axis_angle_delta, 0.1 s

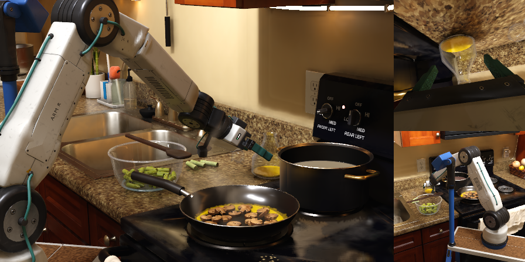R 651 599 71, 63 49 -60, -61 79 0, 110. Camera 881 -1125 559, -22 95 -24, 98 22 -2

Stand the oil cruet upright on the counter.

position: -1.5 -1.3 2.2; rotation: -0.89 0.23 -0.40 0.2
